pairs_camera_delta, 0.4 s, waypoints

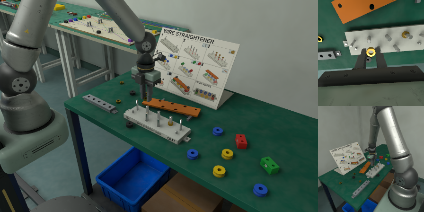R -51 -36 1015, -1 84 54, 78 34 -52, 21. Base. Camera 627, 1 -84 -54

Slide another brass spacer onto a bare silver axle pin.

position x=+46 y=+54 z=-47 rotation rx=-0.1 ry=+0.1 rz=-0.2 grip=-21 | base forward=+0 left=+0 turn_left=+0.0
